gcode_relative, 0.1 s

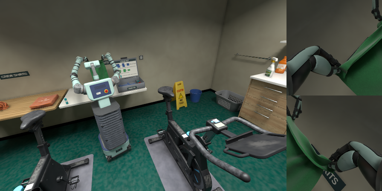R 658 -254 502, 66 16 -73, 71 17 68, 0, tips 11 33 104, 18 45 105, 3 45 107. L 715 -29 502, 55 -41 -73, -59 43 -68, 0, tips 11 -31 105, 19 -42 105, 2 -42 106. Base. Camera -1475 214 822, 78 -43 -46, -52 -85 -8

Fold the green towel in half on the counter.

T1 G91 G1 X-16.3 Y5.7 Z-9.6 A-0.6 B2.2 C0.0 S0.0
T2 G91 G1 X-16.0 Y4.7 Z-9.1 A1.3 B1.4 C0.0 S0.0
